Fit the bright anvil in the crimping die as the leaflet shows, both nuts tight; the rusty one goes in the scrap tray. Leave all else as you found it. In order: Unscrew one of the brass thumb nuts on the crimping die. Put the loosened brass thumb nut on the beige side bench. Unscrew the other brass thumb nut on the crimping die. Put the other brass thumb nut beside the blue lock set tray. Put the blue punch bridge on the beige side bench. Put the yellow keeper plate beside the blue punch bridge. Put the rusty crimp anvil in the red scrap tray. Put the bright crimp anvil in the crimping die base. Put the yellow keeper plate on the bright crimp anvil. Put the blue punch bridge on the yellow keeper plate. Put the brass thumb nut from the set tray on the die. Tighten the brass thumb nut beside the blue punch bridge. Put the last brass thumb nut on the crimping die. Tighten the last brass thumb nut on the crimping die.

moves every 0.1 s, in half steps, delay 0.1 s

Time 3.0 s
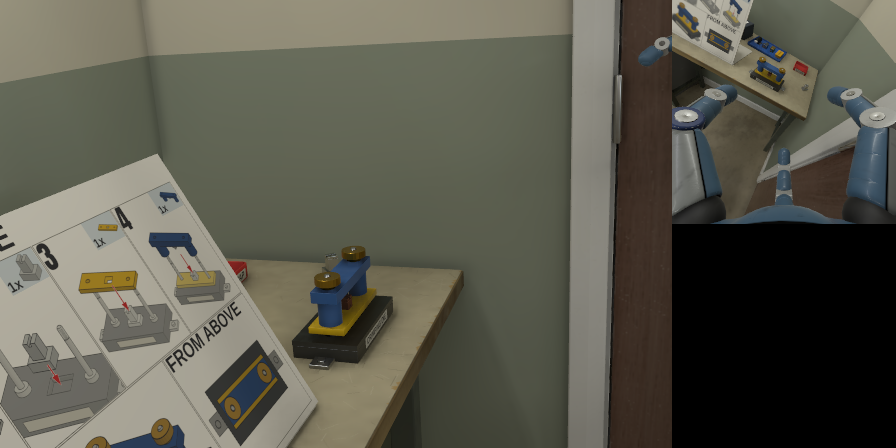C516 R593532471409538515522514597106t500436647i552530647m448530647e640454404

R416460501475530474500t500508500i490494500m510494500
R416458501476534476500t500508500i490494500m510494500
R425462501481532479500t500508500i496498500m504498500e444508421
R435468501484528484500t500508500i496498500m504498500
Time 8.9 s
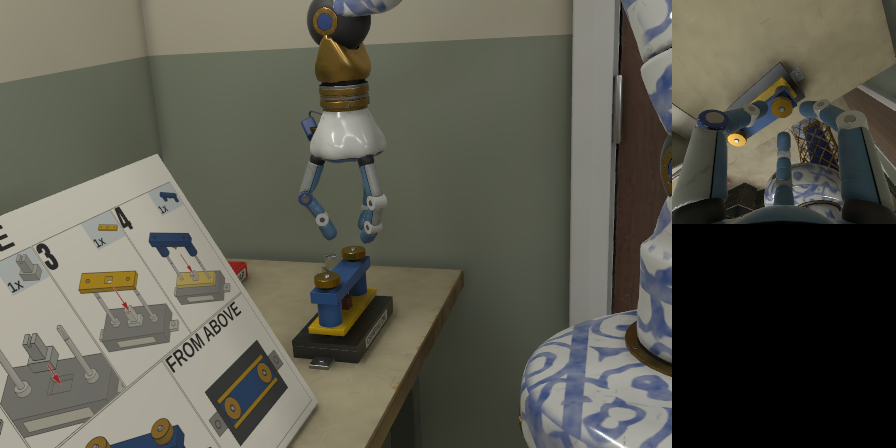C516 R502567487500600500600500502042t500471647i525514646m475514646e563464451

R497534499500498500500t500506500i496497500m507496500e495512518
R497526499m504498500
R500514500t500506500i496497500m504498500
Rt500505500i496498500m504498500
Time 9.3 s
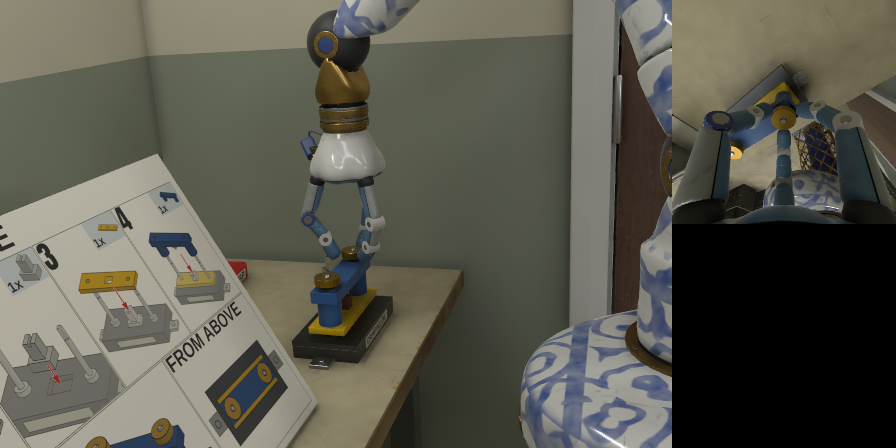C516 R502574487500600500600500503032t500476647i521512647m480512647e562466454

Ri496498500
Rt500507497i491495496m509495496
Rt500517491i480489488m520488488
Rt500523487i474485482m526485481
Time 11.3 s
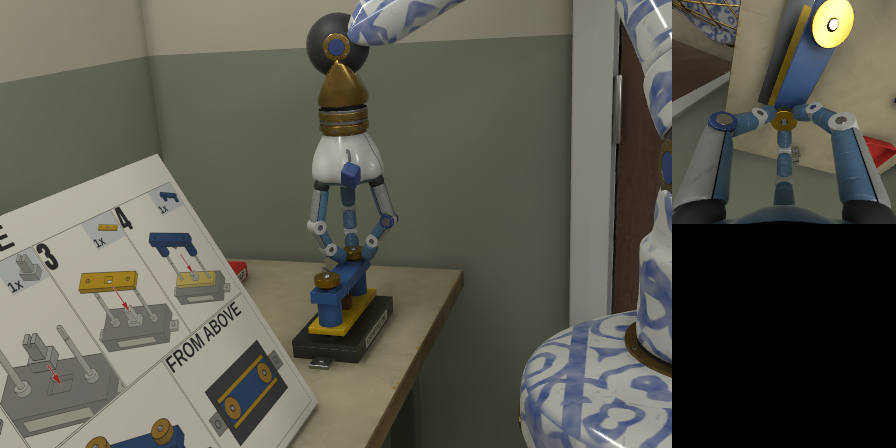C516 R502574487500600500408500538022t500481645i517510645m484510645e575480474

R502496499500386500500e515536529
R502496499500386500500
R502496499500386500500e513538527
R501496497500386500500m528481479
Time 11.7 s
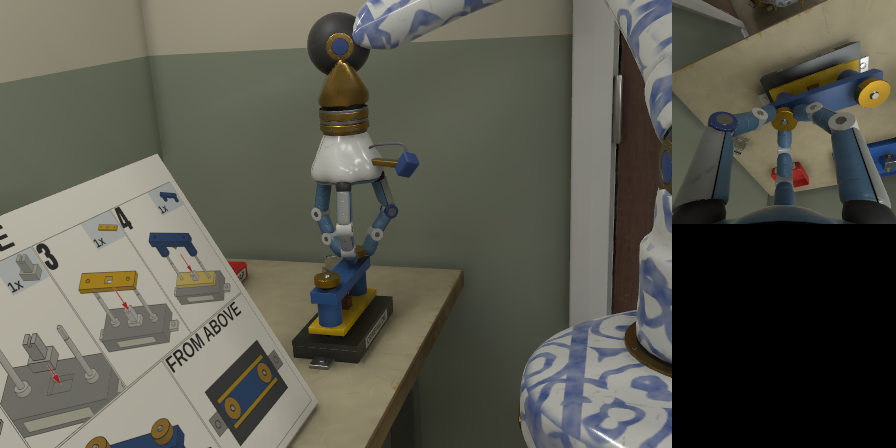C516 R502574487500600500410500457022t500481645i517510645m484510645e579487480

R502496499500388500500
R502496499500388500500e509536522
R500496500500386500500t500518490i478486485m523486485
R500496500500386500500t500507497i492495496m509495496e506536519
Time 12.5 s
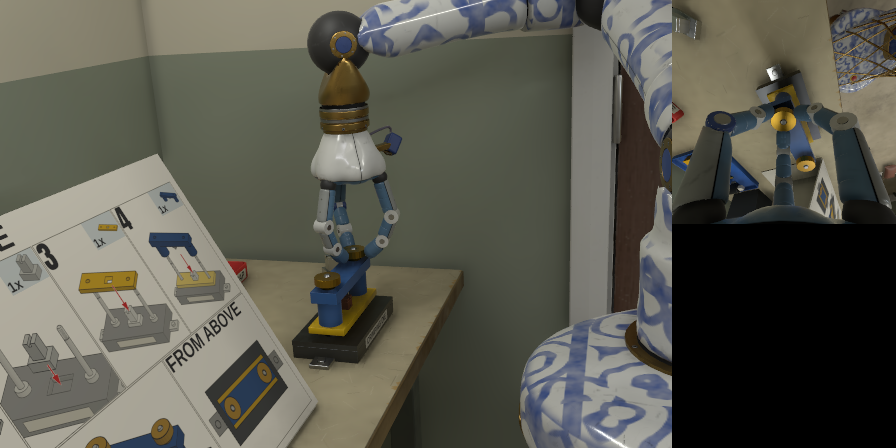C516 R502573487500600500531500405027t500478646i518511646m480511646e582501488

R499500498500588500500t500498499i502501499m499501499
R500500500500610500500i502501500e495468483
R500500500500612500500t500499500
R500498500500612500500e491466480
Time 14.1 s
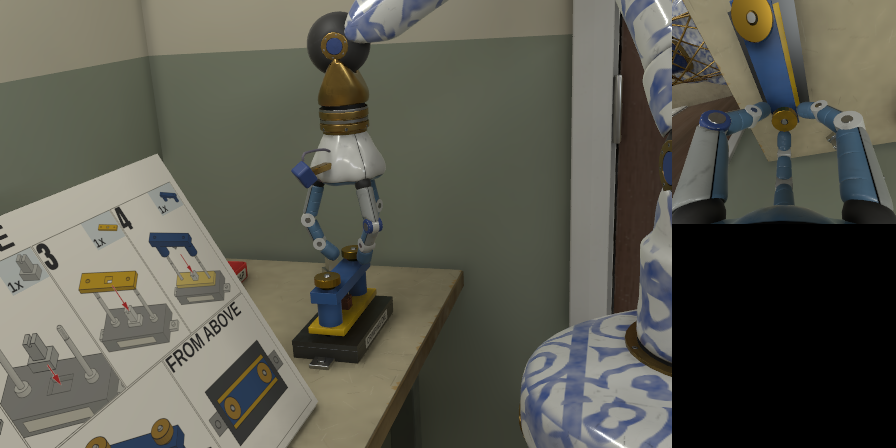C516 R502574487500600500468500595036t500474646i522513646m478513646e572475469

R500498500500612500500
R500500500500612500500e480480471
R500500500500614500500
R500500500500614500500e481484472
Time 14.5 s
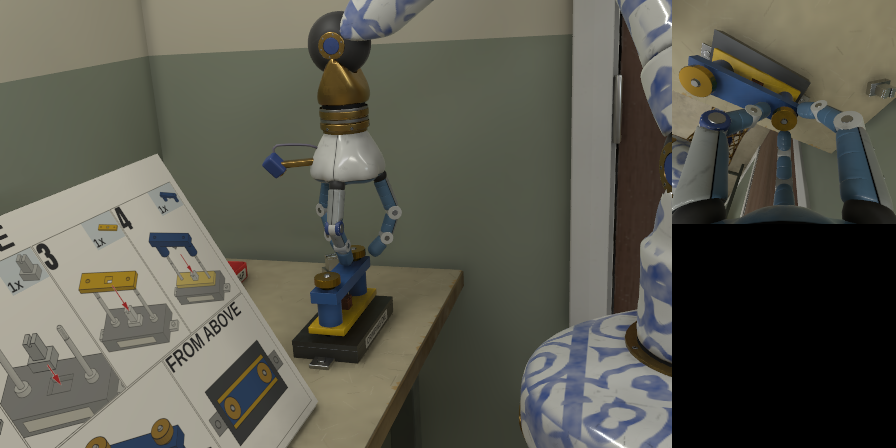C516 R502574487500600500548500588036t500474646i522513646m478514646e568470462

R500498500499614498500t500502500i498499500m502498500
R500498500499614498500t500504500i496497500m504497500
R500498500502606499500e482488476
R500498500502568499500t500504500i496497500m504498500
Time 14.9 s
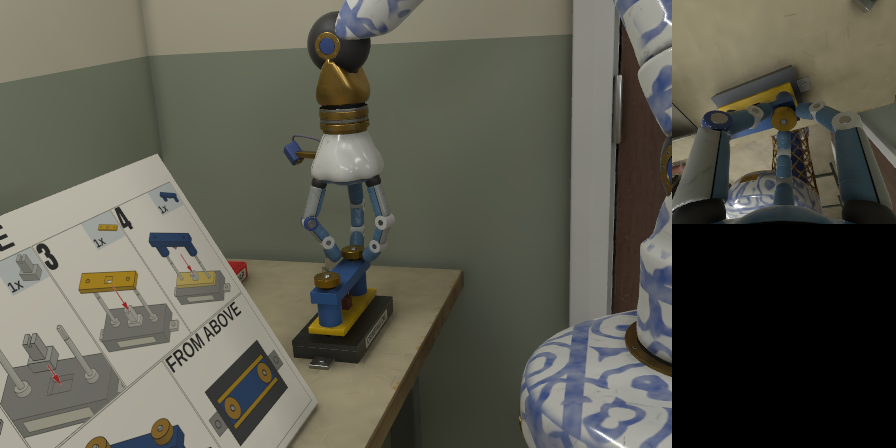C516 R502573487500600500597500524031t500477646i520512647m480512647e563467456

R501500502500528500500t500502500i499500500m501500500
R500500500t500506498i491495496m509495496
Rt500514493i480489489m519488489
Rt500518491i476487485m524485485
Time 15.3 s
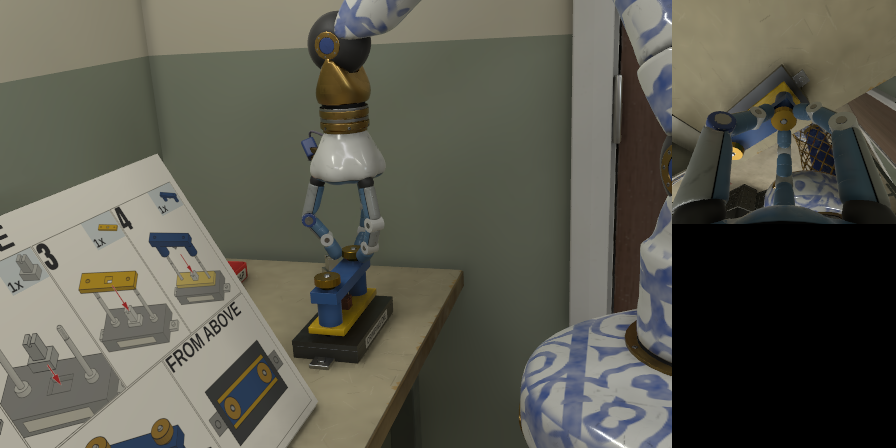C516 R502573487500600500600500502025t500479646i518510646m483511646e562466455

Rt500518491
Rt500518491i476487485m523486485
hold
Rt500519490i475487484m524485484
hold
Rt500520490i474486483m525484483
R500496500t500520489i473486482m526484482
Rt500521489
Ri472485481m527484481
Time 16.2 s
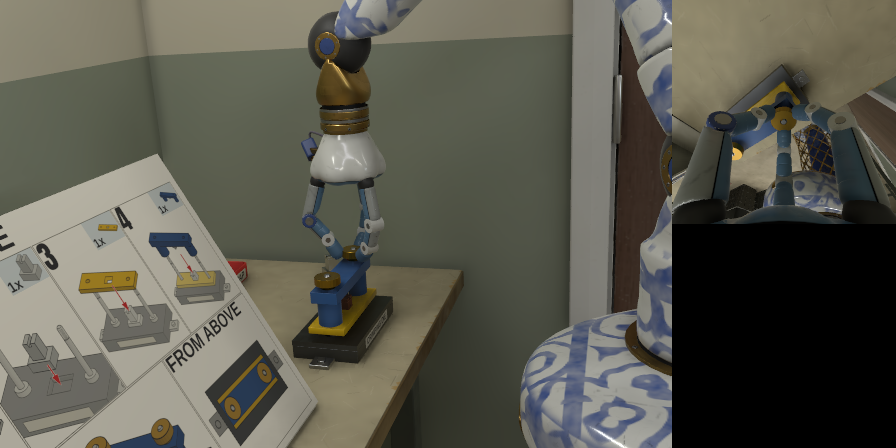C516 R502574487500600500600500503023t500480645i517509646m483510646e562466455

R500498500500476500500t500519490i474486483m525485483
R500498500500432500500t500518491i476487485m523485485
R500496500500398500500t500517492i478487486m523487486e519510521
R499498498500388500500m523488486
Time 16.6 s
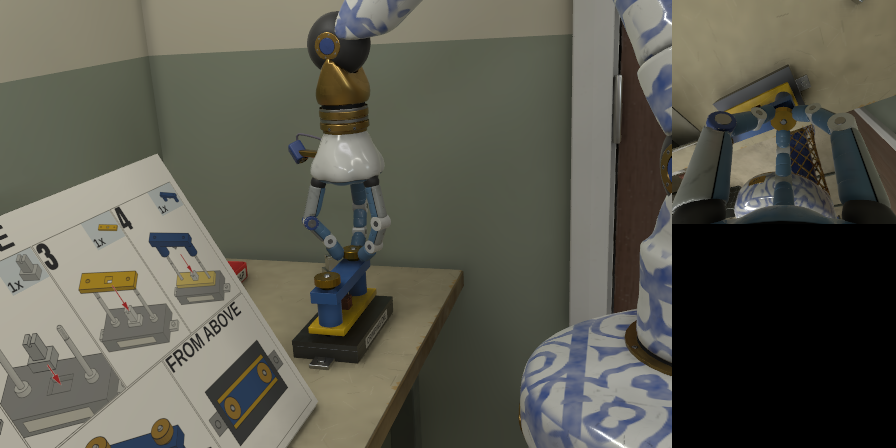C516 R502574487500600500594500534023t500480645i516510646m483509646e563467456

R499498498501386502500t500516492i480487487m522489487e524514528
R499498498499386503500i480488488
R502498499498388501500t500515493m521489488
R501498497500388500500i481488488e522522531
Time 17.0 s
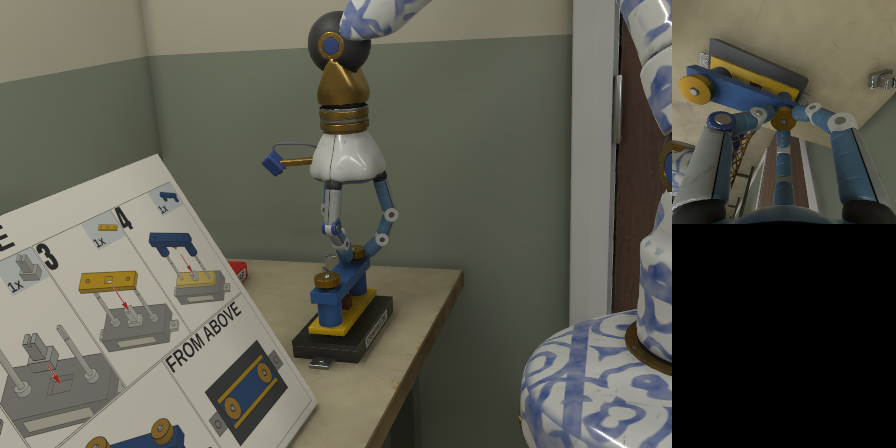C516 R502573487500600500538500593023t500480645i516510646m483509646e567470462

R501498497500386500500m520489488
R502498499500386500500
R502498499500388500500e521528533
R502498499498386501500
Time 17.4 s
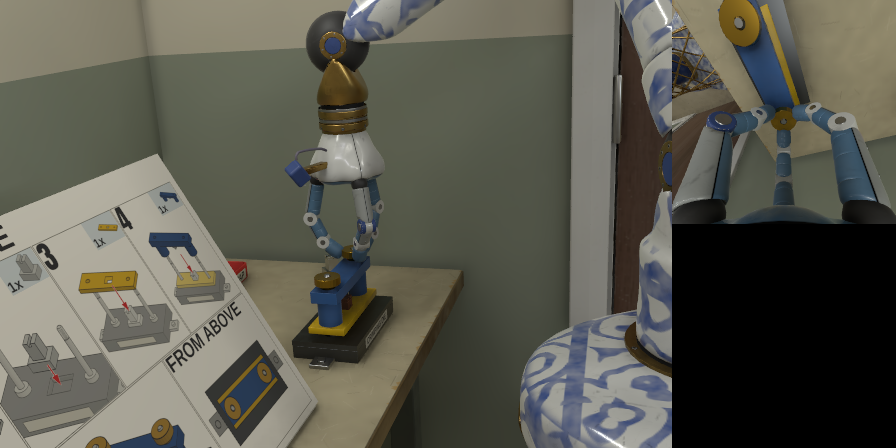C516 R502573487500600500457500590023t500480645i517510646m483509646e572474468

R502498499498386501500
R501498497500388500500e518532532
R502498499500388500500
R502498499498386501500e517538533
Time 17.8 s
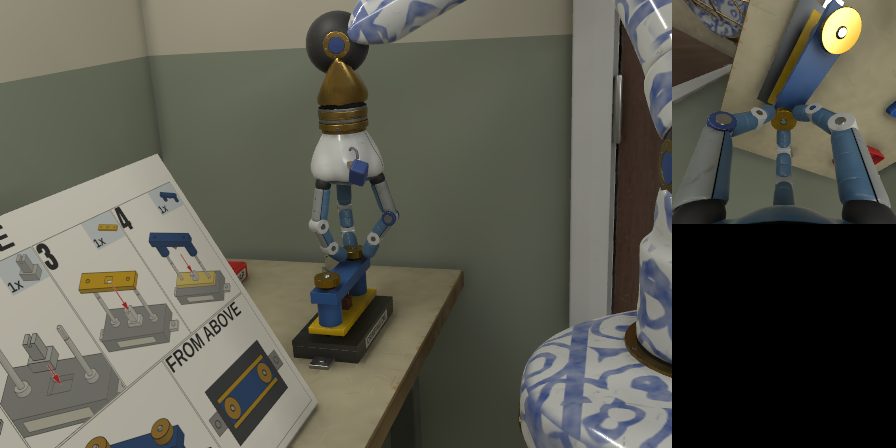C516 R502573487500600500404500529023t500480645i516510646m483510646e576481475

R500496500500386500500
R500498500500386500500t500514493i482487489m521489488e513538527
R500498500500386500500
R500496500500388500500e512538526
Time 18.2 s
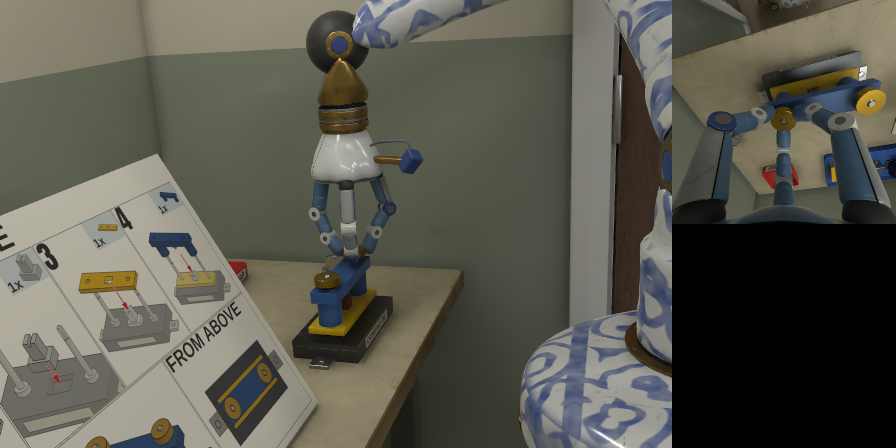C516 R502573487500600500415500448023t500480645i517510646m483510646e579489481

R500496500500388500500
R500498500500388500500
R500496500500386500500t500507497i490494495m511494495e508536518
R502496499500384500500t500499500i499500500m500499500
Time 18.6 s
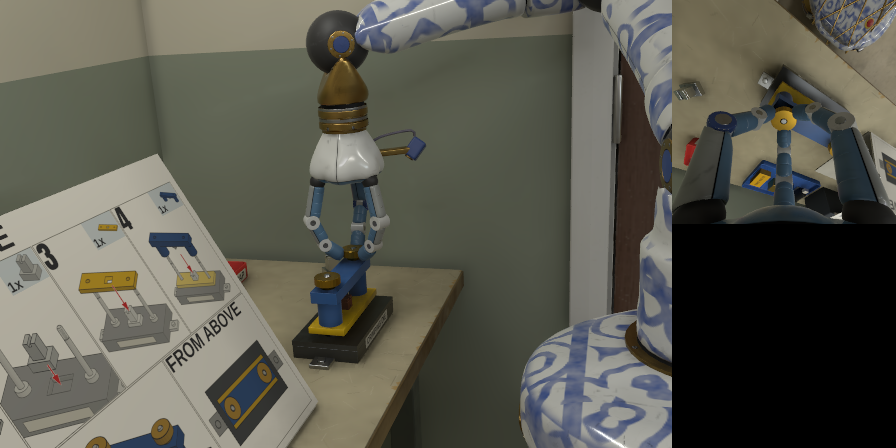C516 R502573487500600500480500402023t500480646i517509646m483510646e581496486

R500498500500410500500i501500500m499500500
R500498500500454500500t500499500i501500500m499501500
R500498500500510500500t500498499i502500499m499502499e500500500
R500500500500566500500t500497499i502501499m499502499e500484494
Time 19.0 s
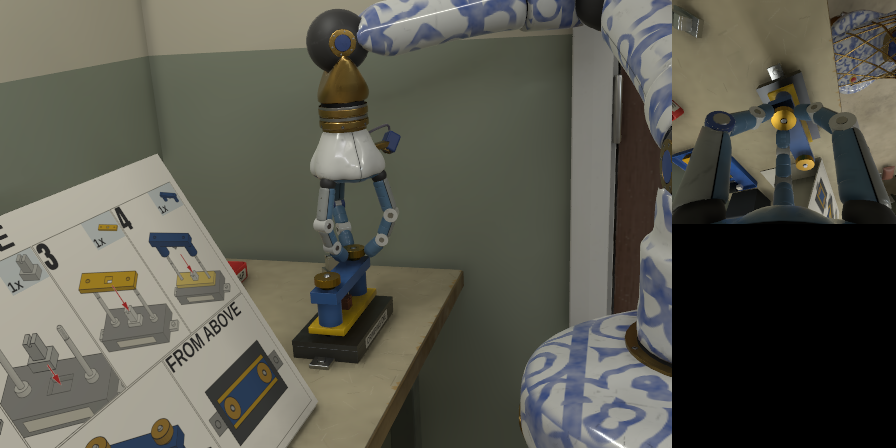C516 R502573487500600500531500405028t500478646i518511647m480510647e582501488

R499500498500602500500t500498500i502501499
R499500498500612500500m499501500e494464481
R500500500500614500500i502501501m498501501
R500498500500614500500t500499501i502501501e493466479
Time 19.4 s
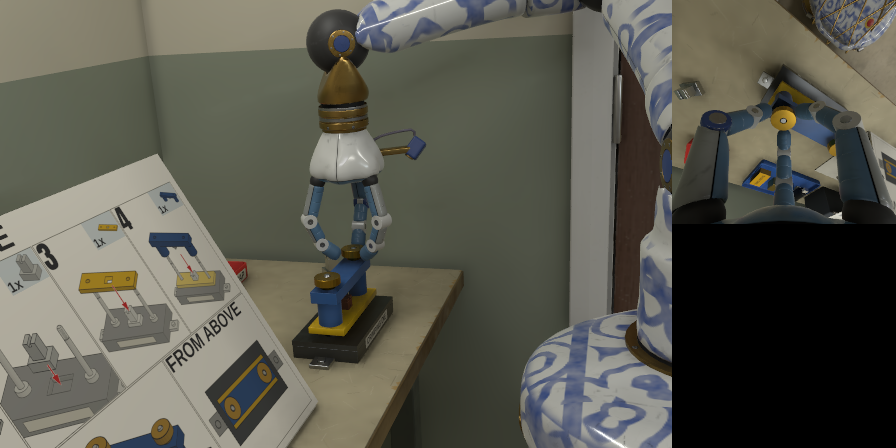C516 R502573487500600500460500408032t500476646i520512645m479512646e581496486

R500498500500614500500i502501501
R500500500500614500500t500498500m499501500e491466478
R500500500500612500500t500499500
R500500500500614500500e488466474
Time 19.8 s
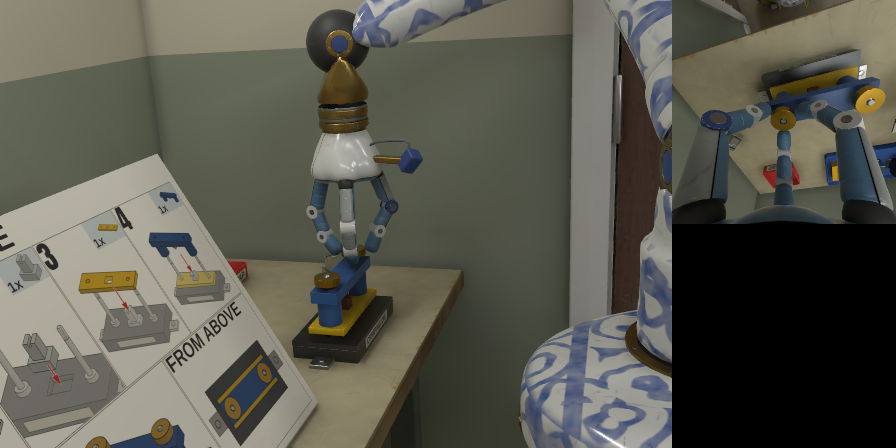C516 R502573487500600501405500468035t500474646i522513646m478513647e579488481

R500498500500614500500
R503498501498612501500
R502498499498614501500e485468471
R500500500499614498500
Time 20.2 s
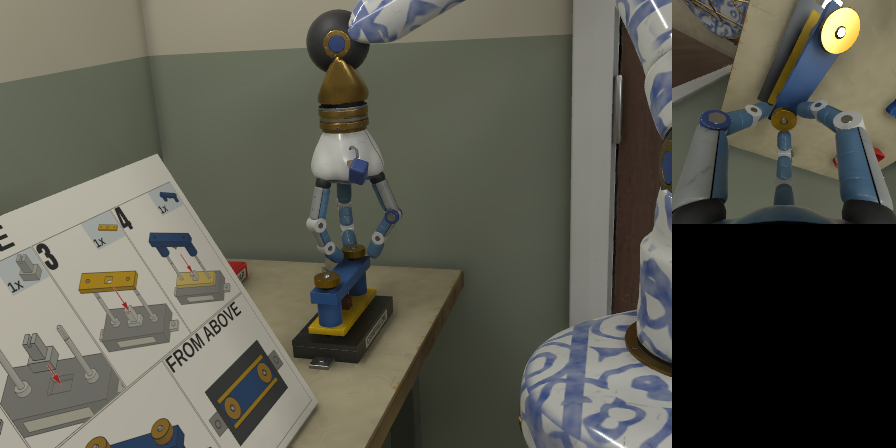C516 R502573487500600500413500549036t500474646i522513647m477513646e576481475

R501500502499614498500e480472471
R500498500500612500500
R500498500500612500500e482474468
R500500500502612499500
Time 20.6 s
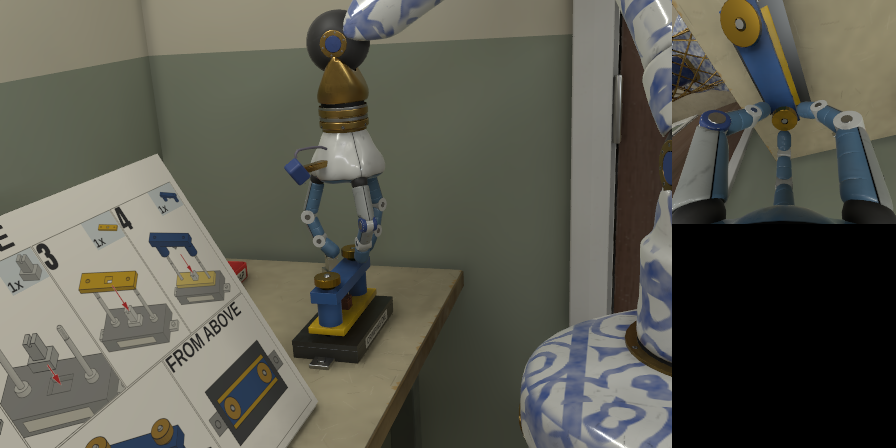C516 R502573487500600499477501597036t500474646i522513647m477513646e572474468

R500500500502614499500e480480471
R500498500500612500500
R500498500500612500500
R500498500500612500500e481484472
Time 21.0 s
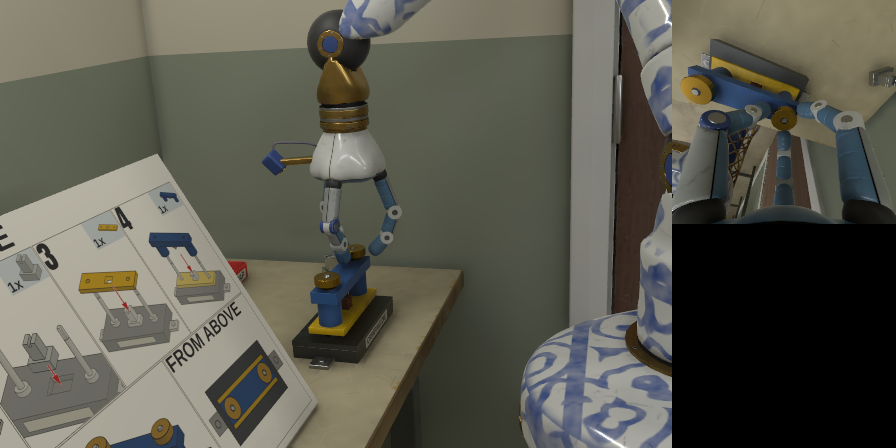C516 R502573487500600500557500582036t500474646i522513647m477513646e568470462

R500500500500612500500t500504500i496498500m504497500
R500500500500614500500
R500498500500588500500t500504500i496498500e485492480
R500498500500548500500t500504500i496498500m504498500
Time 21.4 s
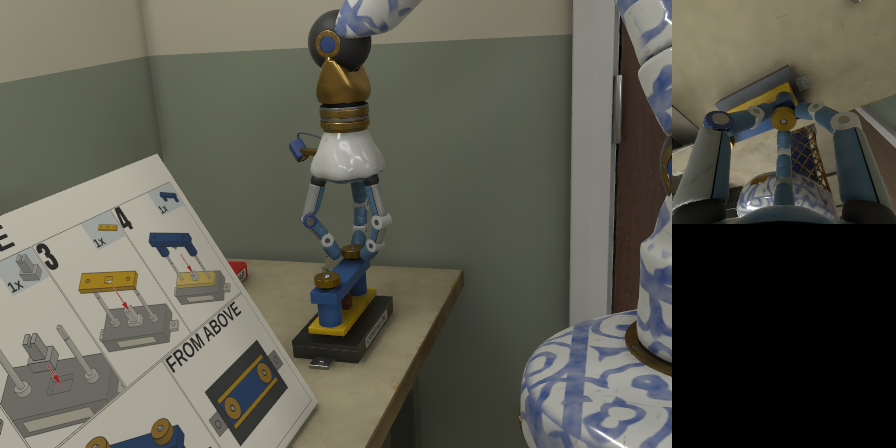C516 R502573487499600500599501515029t500477646i519511647m480511647e563467455

R500500500t500503499i495497498m505497498
Rt500509496i488493494m513493494
R500500500t500515493i480489488m519488488
R500500500500500500500t500510495i485492492m514491492
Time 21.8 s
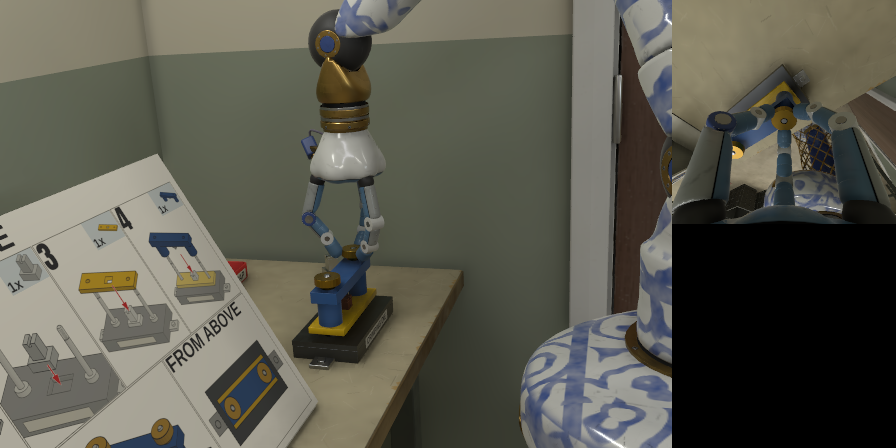C516 R502573487499600500600501503025t500480646i518510646m483511646e562466454

Rt500509496m513491493
R500498500500476500500m513492493
R500498500500432500500
R500498500500398500500e519510526
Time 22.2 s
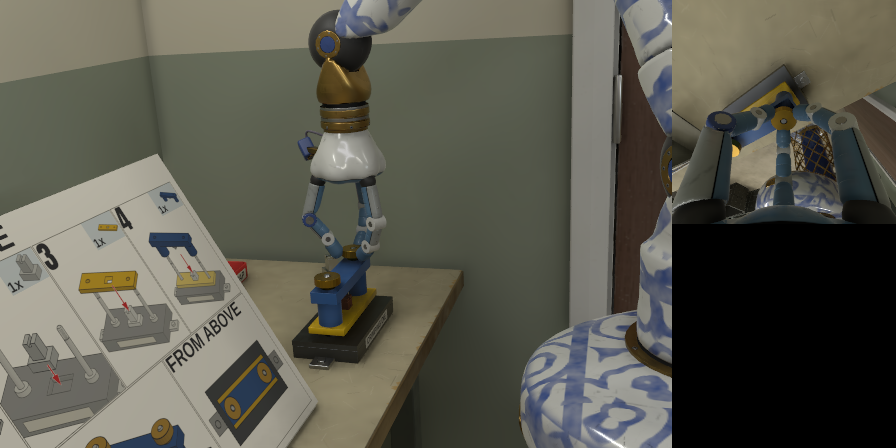C516 R502573487499600500599501515024t500480646i517510646m482509646e563466455

R500498500500386500500t500511495i486491492m515492492
R500498500500388500500t500512495i484489491m517491491e522516529
R499498498500388500500t500514493i482488489m520491489
R500498500500386500500t500514493m520490489e524518530
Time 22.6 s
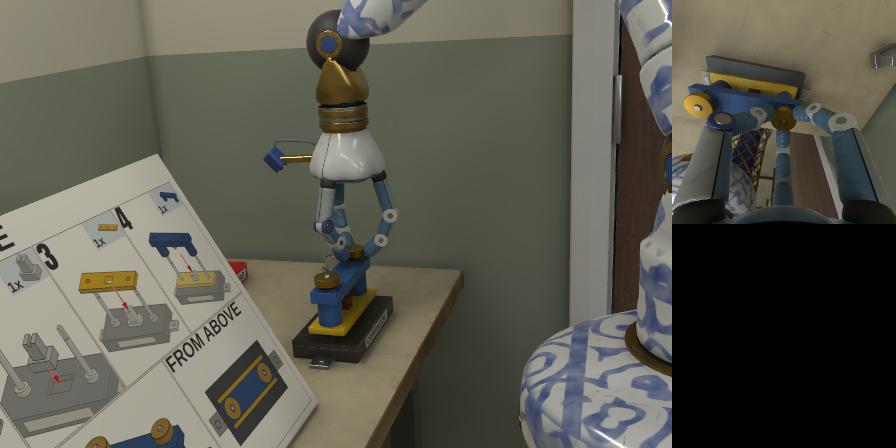C516 R502573487500600500557500583024t500480646i517510646m482509646e566469460

R502498499501386502500
R502498499498388501500e525522532
R500498500498388501500
R500498500500386500500e522528535
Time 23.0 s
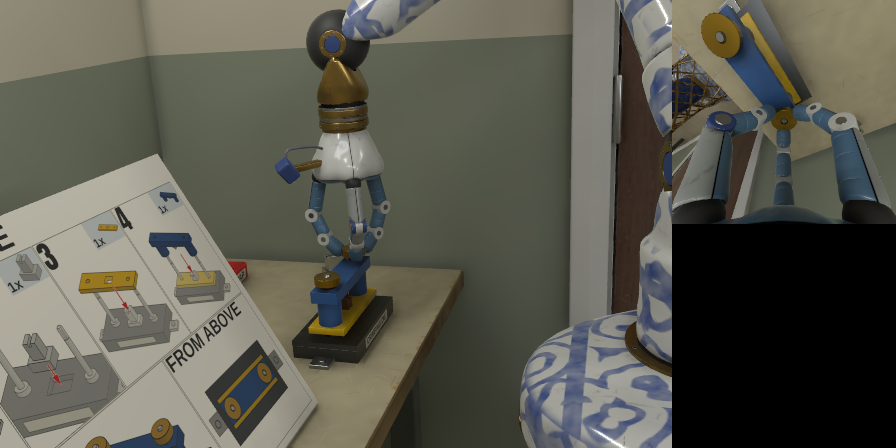C516 R502573487500600500477500597023t500480645i517510646m483509646e571473466

R501498497500386500500
R502498499500386500500
R500498500498386501500e520534531
R502498499498388501500
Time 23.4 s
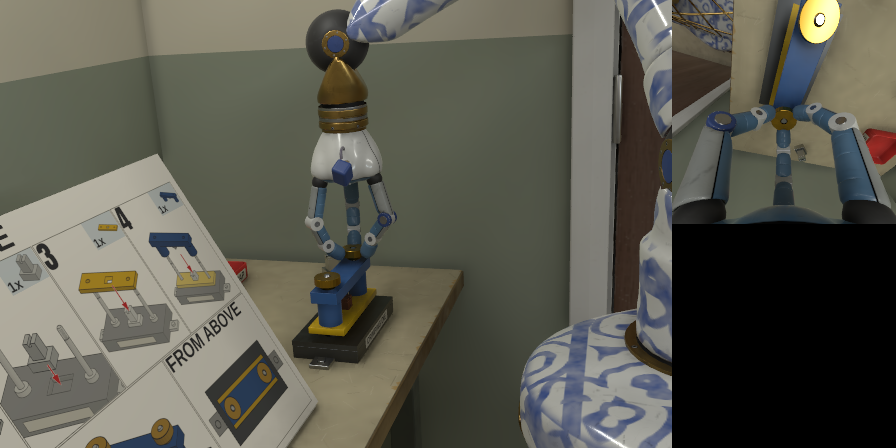C516 R502573487500600500412500548023t500480645i517510646m482509646e575479473

R502498499500388500500e518538532
R499498498500388500500i482487489m520491489
R500498500500386500500
R502498499500386500500e512538526
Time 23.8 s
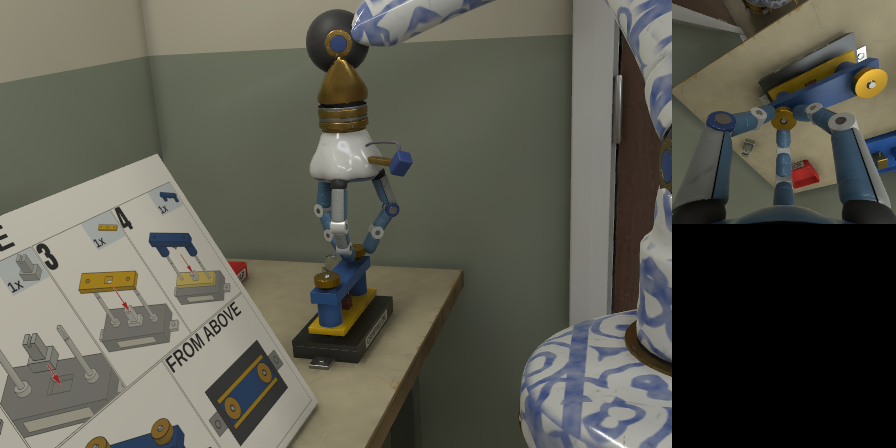C516 R502573487500600500405500467023t500480645i517510646m483510646e579487480

R502498499500386500500
R500498500498384501500
R500498500500386500500e507538521
R500498500500386500500t500507497i491493495m511495495
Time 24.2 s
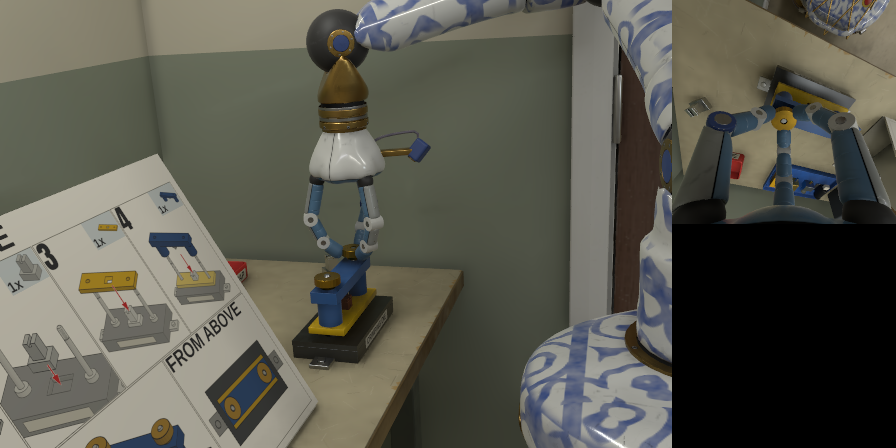C516 R502573487500600500461500408023t500480645i517510646m483510646e581494485

R500498500500386500500t500501500i499500500m500500501
R502498499500410500500t500499500i501500500m499500500e504528513
R500498500500452500500t500499500i501500500m499501500
R499500498500510500500t500498499i502500499m499501499
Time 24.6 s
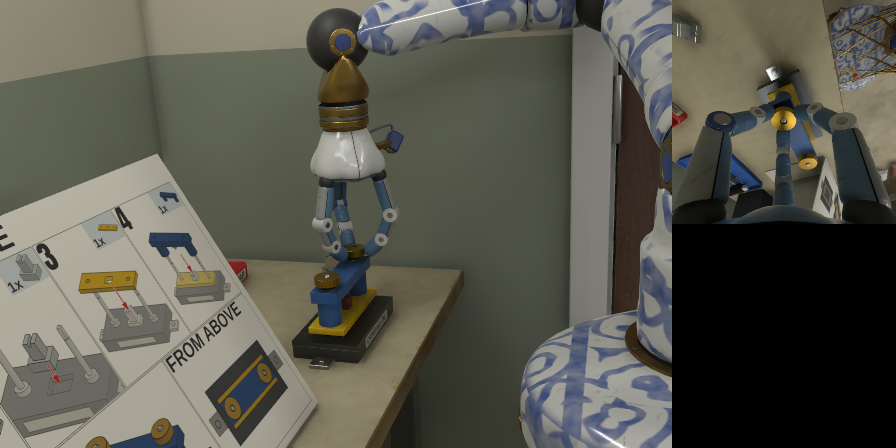C516 R502573487500600500530500405027t500479646i518511646m480510647e582502488

R499500498500566500500i502501499m499502499
R500498500500602500500t500498500e498470486
R500498500500614500500i501501500m499501500
R500500500500614500500i502501501m499501501e494466481
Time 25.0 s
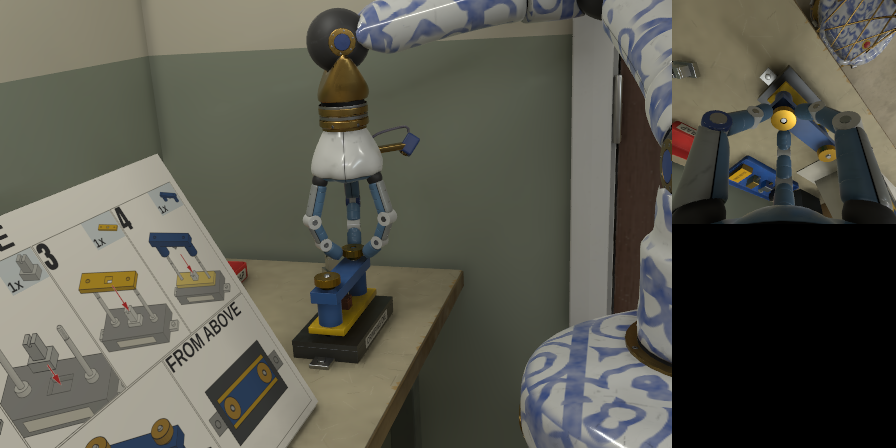C516 R502573487500600500480500402031t500477645i520512645m479512646e582498487

R500500500500614500500t500498501i502501501m498501501
R500500500500612500500i502501501e491466480
R500498500500612500500t500498501
R500500500499614498500e488466476
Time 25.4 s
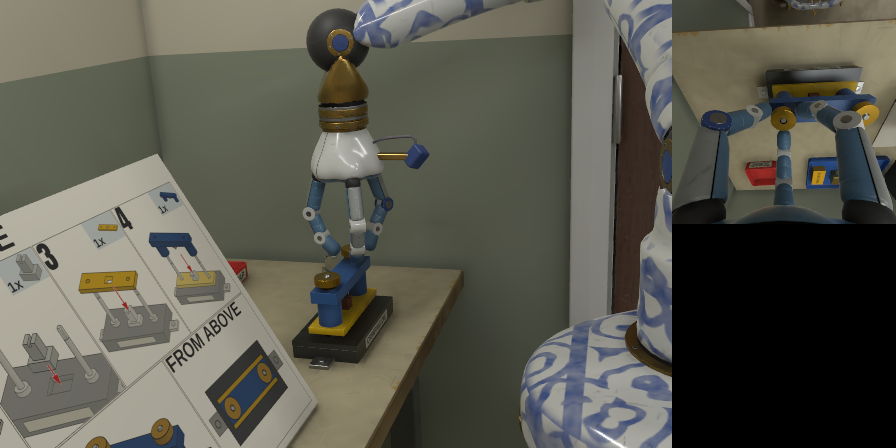C516 R502573487500600500414500449035t500475646i522513646m478513647e580491482

R500500500499614498500
R500500500500614500500e487466473
R500498500500614500500
R502498499500612500500e487468471
